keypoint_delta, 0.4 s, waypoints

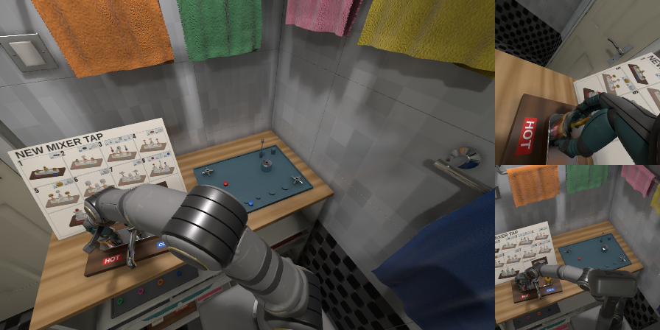R -414 551 277, 0 100 0, -94 0 33, 42, tips 13 12 104, 20 66 105, 5 66 105. Base. Camera 623, 0 69 72, 100 0 0

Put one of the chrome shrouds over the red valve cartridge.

R500479502505500495496500498t500498500i500503500m500503500 B500500500
